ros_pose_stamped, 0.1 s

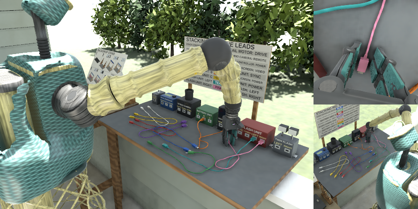R 769 -465 19, -1 0 -100, -80 60 0, 32. Base. Camera -338 -1051 739, 64 67 -38, 71 -70 -2
pose: {position: {x: 0.7688, y: -0.4655, z: 0.0191}, orientation: {x: 0.449, y: -0.893, z: -0.001, w: 0.003}}
gripper: {position: 0.0317}
base: {forward: 0.0000, left: 0.0000, turn_left: 0.000}

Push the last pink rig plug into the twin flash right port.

pose: {position: {x: 0.7690, y: -0.4652, z: 0.0198}, orientation: {x: 0.449, y: -0.893, z: 0.000, w: 0.001}}
base: {forward: 0.0001, left: 0.0000, turn_left: 0.000}
